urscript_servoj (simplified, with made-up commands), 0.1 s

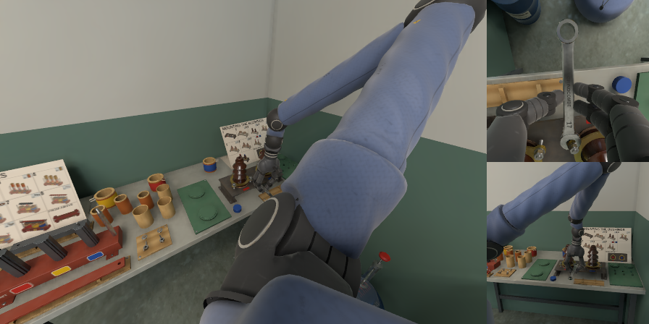R joints 35 134 -71 130 -44 15 51, 226 -719 89, 7 8 -99, 68 72 11, 11, tips 0 -16 176, 15 16 177, -15 19 177. Torso joints 614. Base. Head -68 32. Camera 84 -92 642, 32 -78 -53, -93 -38 0
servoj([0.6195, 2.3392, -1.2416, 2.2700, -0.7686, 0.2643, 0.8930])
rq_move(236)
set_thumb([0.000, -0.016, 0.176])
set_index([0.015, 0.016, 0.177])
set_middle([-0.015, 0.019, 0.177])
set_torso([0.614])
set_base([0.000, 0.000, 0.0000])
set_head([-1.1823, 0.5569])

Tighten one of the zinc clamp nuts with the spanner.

servoj([0.6161, 2.3334, -1.2321, 2.2648, -0.7721, 0.2660, 0.8969])
rq_move(255)
set_thumb([0.000, 0.009, 0.163])
set_index([0.015, -0.004, 0.168])
set_middle([-0.015, 0.000, 0.169])
set_base([0.000, 0.000, 0.0002])
set_head([-1.1795, 0.5575])
